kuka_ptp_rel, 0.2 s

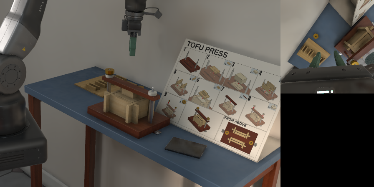R joints -24 37 75 0 69 47, 575 156 192, -1 0 -100, -40 -92 0, 44. Torso joints 499. Camera -157 -1283 698, 44 81 -39, 89 -45 7

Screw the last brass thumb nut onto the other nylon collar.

PTP_REL {A1 -0.27, A2 2.33, A3 -3.01, A4 -0.01, A5 0.87, A6 -7.88}
